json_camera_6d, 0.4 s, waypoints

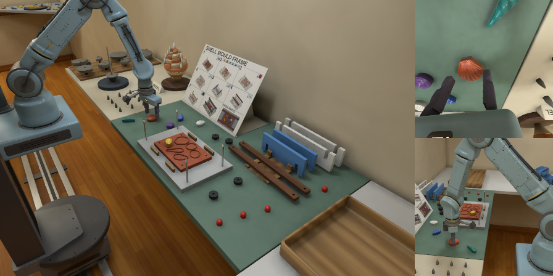R -269 -123 1325, -2 83 55, -77 -36 52, 56. Base. Camera 657, 0 -84 -55
{"arm": {"position": [-0.269, -0.123, 1.325], "rotation": [-0.633, 0.417, -0.652, -0.774, -0.360, 0.521], "gripper": 0.056}, "base": [0.000, 0.000, 0.000]}

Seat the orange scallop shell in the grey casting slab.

{"arm": {"position": [-0.269, -0.108, 1.334], "rotation": [-0.634, 0.417, -0.651, -0.773, -0.360, 0.523], "gripper": 0.016}, "base": [0.000, 0.000, 0.000]}
